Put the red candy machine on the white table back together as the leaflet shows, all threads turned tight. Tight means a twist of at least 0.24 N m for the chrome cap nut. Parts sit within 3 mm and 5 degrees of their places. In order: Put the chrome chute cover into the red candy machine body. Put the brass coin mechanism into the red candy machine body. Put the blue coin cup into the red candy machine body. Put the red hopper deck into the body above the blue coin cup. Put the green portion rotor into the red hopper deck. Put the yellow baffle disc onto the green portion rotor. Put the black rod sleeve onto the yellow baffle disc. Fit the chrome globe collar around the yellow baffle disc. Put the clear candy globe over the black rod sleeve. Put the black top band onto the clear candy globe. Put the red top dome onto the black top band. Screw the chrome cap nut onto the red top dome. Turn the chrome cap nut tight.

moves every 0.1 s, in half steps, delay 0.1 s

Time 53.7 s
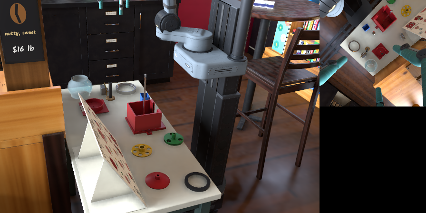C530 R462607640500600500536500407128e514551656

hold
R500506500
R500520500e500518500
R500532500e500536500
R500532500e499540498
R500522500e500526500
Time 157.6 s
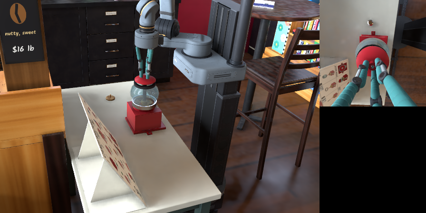C530 R497668600500600499540501592020e515558643

R501508502
hold
hold
R501504502500500500511
hold
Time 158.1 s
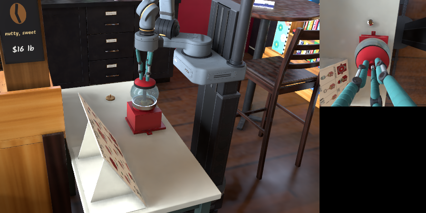C530 R497668600500600499539501592024e515558642

hold
hold
hold
hold
R500482500
R497462500
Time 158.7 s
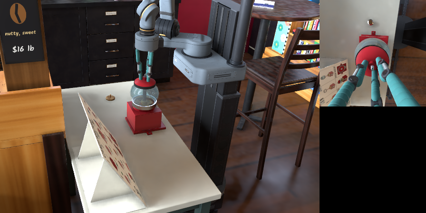C530 R497667600500600499540501592031e515558643

R487450500
R474448502502500499515
R449452516
R429458536500498500500
R428468560501496502500
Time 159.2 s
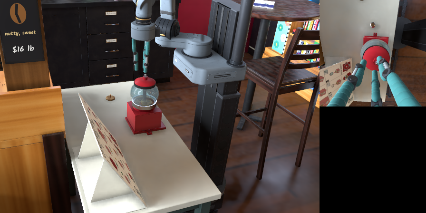C530 R487654603500600499539501592045e516558649

R440482576501496502500
R458508577
R474532572501498502500
R489562561501496502500
R500586550501496502500
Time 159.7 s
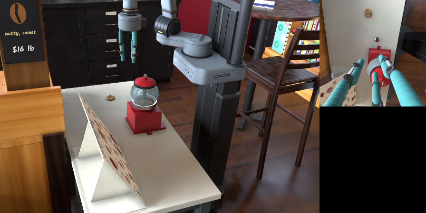C530 R477657621500600499536501593046e515558657

R507600535501496502500
R508604524500496500500e453518475
R508606517500496500500e444532470
R507608512501496502500e448544464
R507608510e447554457
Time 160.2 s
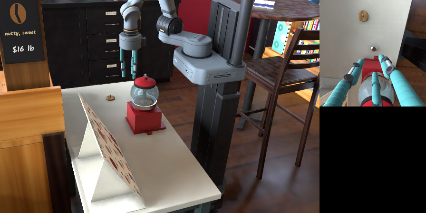C530 R479688630501600501532499595046e502565649

R506608505498498501500e445562454
R504606502498496501500
R501600502
R501578502
R500554500
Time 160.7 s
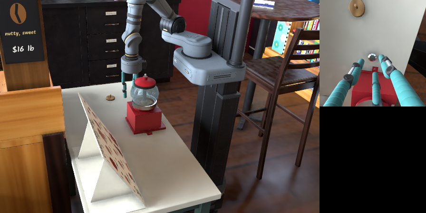C530 R480713631501600501530499595046e487584637

R502528499
hold
hold
hold
R502510496
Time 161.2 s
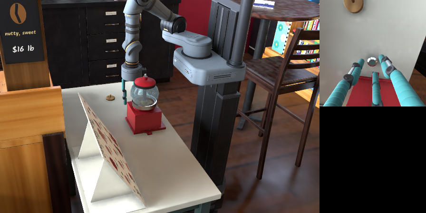C530 R480718630500600500530500595046e486587635

R501520492
R500526493
R500530497
R502532499
R500528500
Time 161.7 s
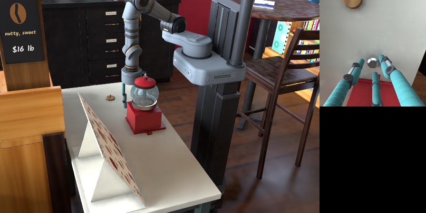C530 R481726629500600500530500595046e483594631

R500516500
hold
R500500500
R500500500501500502476
hold
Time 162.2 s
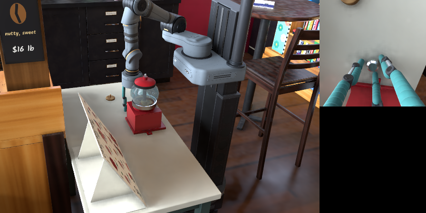C530 R481728629500600500530500595045e483596630

hold
hold
hold
hold
hold
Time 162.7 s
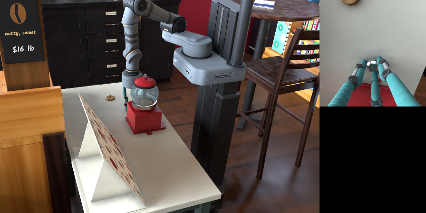C530 R481728629500600501530499595031e483596630

hold
hold
hold
R500500500498500501490
hold
hold
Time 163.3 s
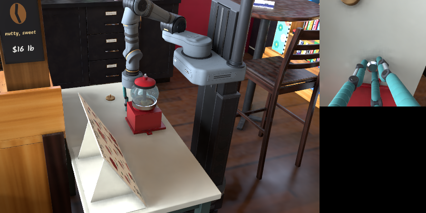C530 R481728629499600500530500595030e483596630

hold
hold
R496478501
R491454502500498500500
R483434501502494499500
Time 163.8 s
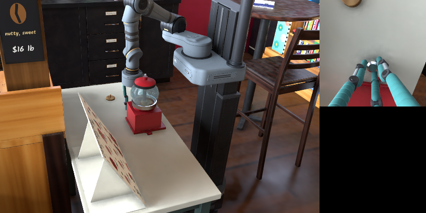C530 R479721629499600500529500596030e484591632

R476426501502492499500
R479442499502494499500
R490466500500496500500
R496478501500496500500
R496478501500496500500
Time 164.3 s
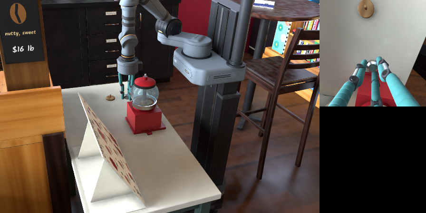C530 R475709630500600500524500597030e482577634

R495478496500496500500
R494478499502496499500
R494478502503496500500e516486511
R491464502501494502500e535476526
R491434502500488500500e558462549
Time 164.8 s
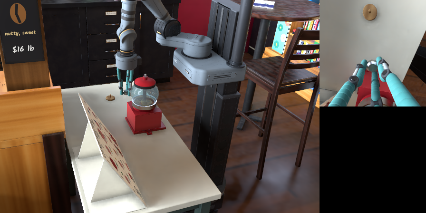C530 R473702630499600501520500598030e487571637

R496414495499484498500e573458563
R502408493500482500500e575462559
R510408490500482500500e570466550
R518410484500482497500e564472542
R524414479500482497500
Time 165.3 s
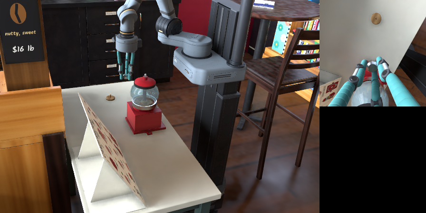C530 R475675627499600501502499600030e507561652

R532418473500482497500
R539424465500482497500
R545434453500484497500
R551448441500486497500
R555464430500486497500
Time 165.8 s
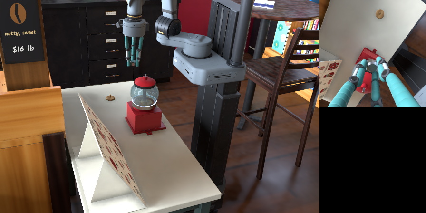C530 R485658618499600501489499599030e518558657

R556478425499488498500
R553494424499490498500
R544508436500492497500
R527524459
R513526480
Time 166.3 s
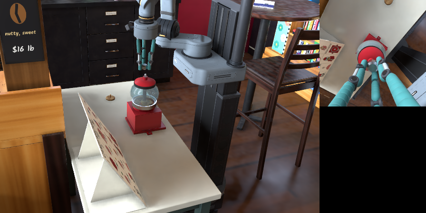C530 R497658600499600502481498598030e517558647

hold
R503502500497500500500
hold
hold
R500502500
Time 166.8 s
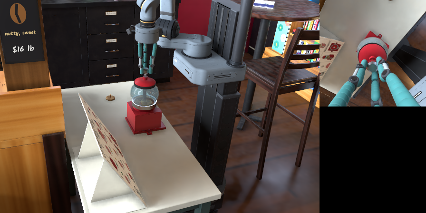C530 R497660600500600501481499598030e517558646

R498506501497500500500
R500508503
R501508502
R502508499
R500510500
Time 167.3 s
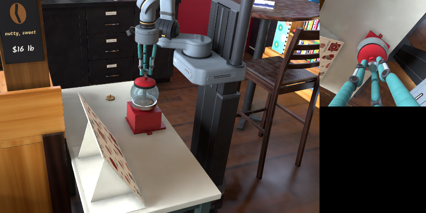C530 R497662600500600500481500598030e516558646

R500510500
R500510500
hold
hold
R500502500500536500500
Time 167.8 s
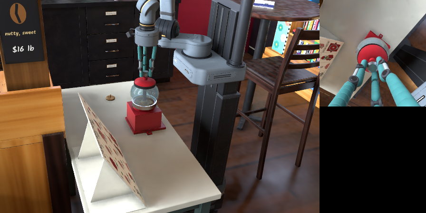C530 R497663600500600500484500599030e516558645

R500500500500572500500
R500500500500594500500
R500500500500606500500
R500500500500610500500
R500500500502610499500
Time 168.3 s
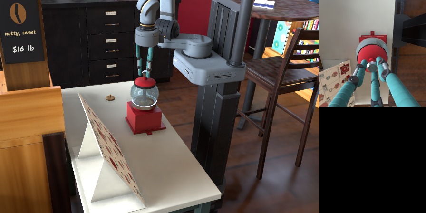C530 R497663600500600500571500571030e517558645

R500500500502612499500
R500500500502612499500
R500500500502610499500
R500500500502610499500
R498500501502612499500
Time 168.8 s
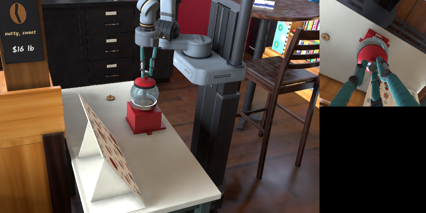C530 R497663600500600500599500484030e518558644

R498500501502612499500e498502501
R498500501502610499500
R498500501502610499500
R500500500502612499500e498498501
R498498501502612499500
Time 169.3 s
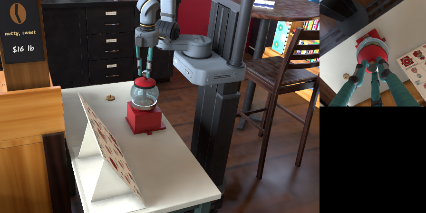C530 R497663600500600500524500403030e518558644

R498498501502610499500
R500498500502610499500e497498502
R500498500502612499500
R501498502502612499500
R501498502502612499500
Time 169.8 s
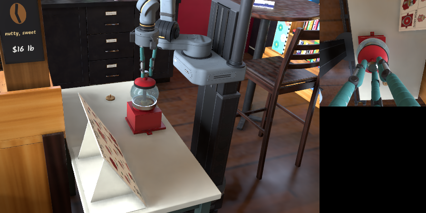C530 R497663600500600500435500424030e518558644

R501498502502612499500e498500501
R501498502502610499500
R500498500502610499500
R500498500502612499500e498500501
R500498500502606499500
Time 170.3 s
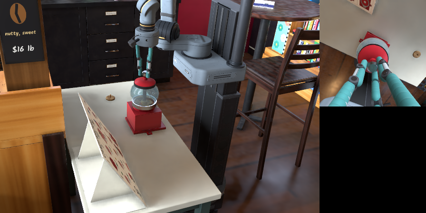C530 R497664600500600500402500519030e518558644

R500498500500576497500
R500498500500546497500e512498496
R498498501502532499500e524498489
R498496501500530500500e537500482
R498496501500530500500e542502476
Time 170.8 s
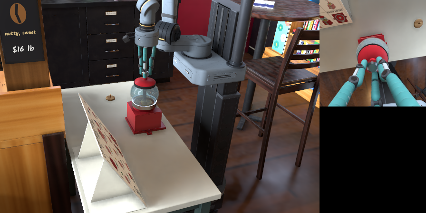C530 R497664600500600500425500566030e523558642

R498496501502522499500e534502479
R500496500500510500500
hold
hold
R500498500500500500510
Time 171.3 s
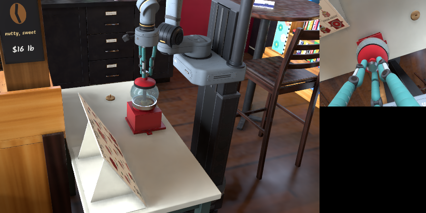C530 R497664600500600500430500571030e527559639

R500500500500496500500
R500500500500466500500
R500500500500432500500
R500500500500408500500
R500500500500394500500
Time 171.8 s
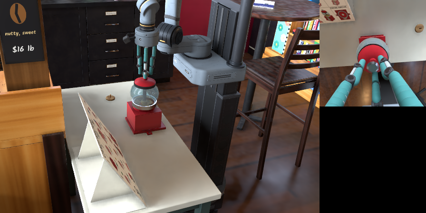C530 R497664600500600500406500534040e525559640

R500500500499390498500
R500500500499390498500
R500500500498392501500e480498513
R500500500498392501500e469498516
R501500502499392498500e469500516
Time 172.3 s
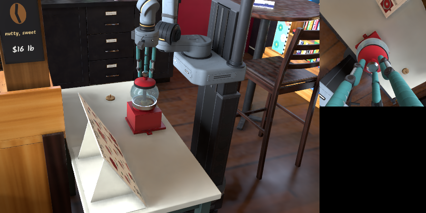C530 R497664599499600500431500428040e519558643

R501502502499392498500
R500500500499392498500
R502500499499390498500
R500500500500388500500
R498500501500388500500
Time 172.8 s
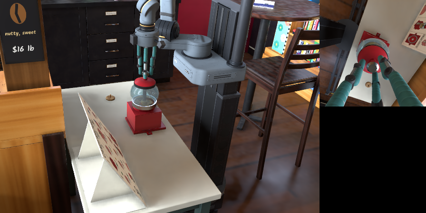C530 R497664600500600500517500402040e517558645

R500500500500390500500
R502500499499390498500
R500500500500388500500
R498500501500388500500
R500500500500390500500
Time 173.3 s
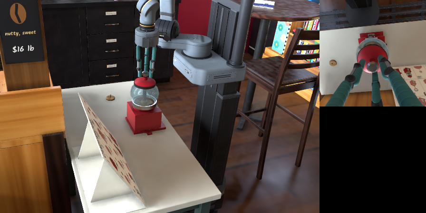C530 R497664600500600500594500467040e516559645

R500500500500390500500
R500500500500388500500
R500500500499390498500
R500500500499390498500
R500500500498388501500
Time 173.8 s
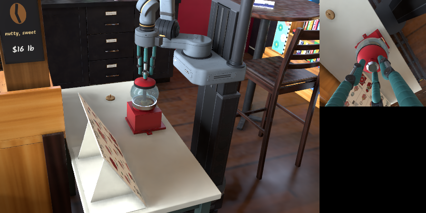C530 R497664600501600500568500573040e516559645

R500500500498388501500
R500500500500390500500
R500500500500400500500
R500500500500416500480
R500500500500448500500
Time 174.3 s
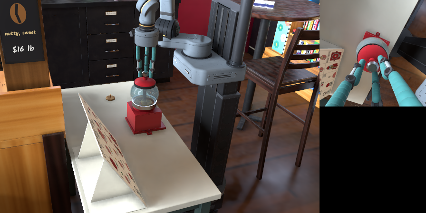C530 R497664600501600500490500599040e516559645

hold
hold
R500500500498500501500
hold
hold
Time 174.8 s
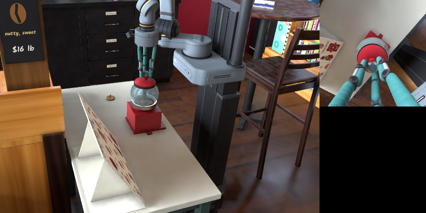C530 R497664600500600500481500598030e516559646

hold
R500500500500504500500
R500500500500532500500
R500500500500566500500
R500500500500592500500
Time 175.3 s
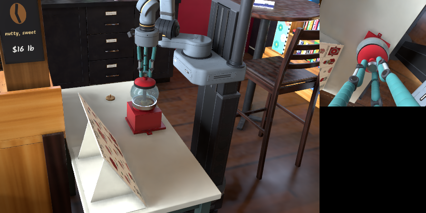C530 R497664600500600500506500600030e516559645

R500500500500604500500
R500500500502610499500
R500500500502612499500
R500500500500610500500
R500500500500610500500
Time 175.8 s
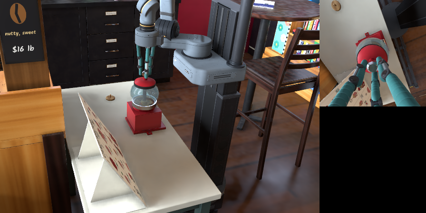C530 R497664600500600500588500547030e516559645

R500500500502612499500
R500500500502612499500
R500498500502612499500e496502501
R500498500502612499500
R500498500499610498500
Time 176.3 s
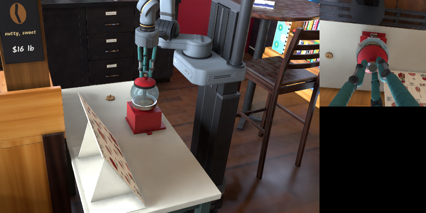C530 R497664600500600500584500446030e516559645

R500498500500610500500
R500498500502612499500
R500498500499612498500
R500498500500612500500
R500498500502610499500
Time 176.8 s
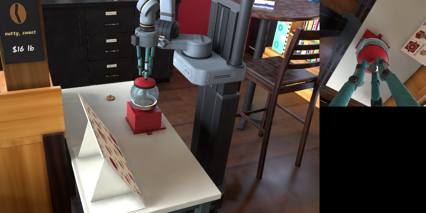C530 R497664600500600500484500401030e517558644

R500498500499612498500
R500498500500612500500
R500498500502610499500
R500498500500610497500e495500504
R500498500500612497500
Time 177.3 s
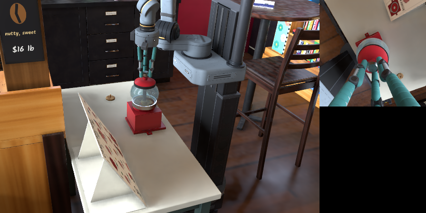C530 R497664600500600500406500465030e518558644

R500498500499612498500
R500498500502612499500
R500498500500608497500
R500498500499580498500
R500496500500548500500
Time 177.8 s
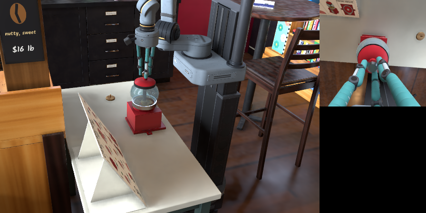C530 R497664600500600500414500551030e519558643

R500496500500532500500e514500492
R499496498500528500500e529500483
R499496498500528500500e540502477
R500496500500526500500e537502479
hold
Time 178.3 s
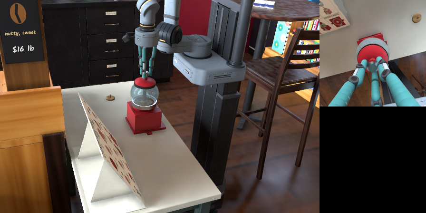C530 R497664600500600500430500572030e526558639

hold
hold
R500496500500500500510
R500498500500494500500
R500500500500464500500
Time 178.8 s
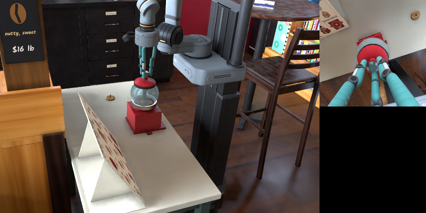C530 R497664600500600500426500568040e527558639

R500502500500432500500
R500500500500408500500
R500500500500394500500
R500500500500390500500
R500500500499390498500
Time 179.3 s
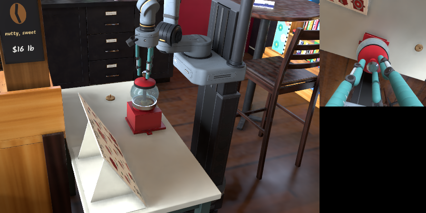C530 R497664599500600500402500482040e523558641

R500500500499392498500
R501500502500394500500e472500516
R501500502500392500500e467502520
R501500502499390498500
R500500500499390498500
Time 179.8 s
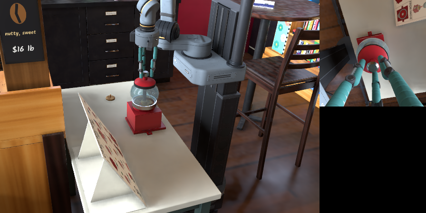C530 R497664600500600500466500406040e517558644

R500500497499390498500
R500500500499390498500
R501500502497390500500
R500500500498390501500
R500500500500388500500
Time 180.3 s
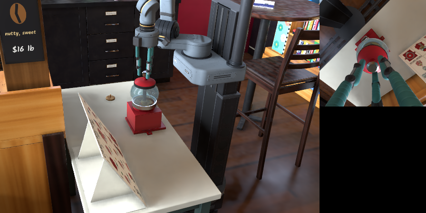C530 R497664600500600500564500424040e517559645

R499500498500388500500
R500500500500390500500
R501500502500390500500
R500500500500388500500
R499500498500390500500
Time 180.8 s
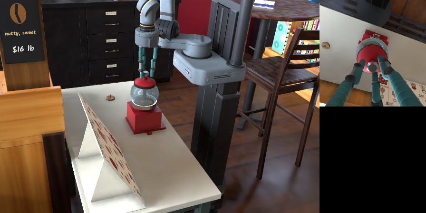C530 R497664600500600500600500508040e516559645

R500500500500390500500
R500500500500388500500
R500500500500388500500
R500500500500390500500
R500500500498390501500
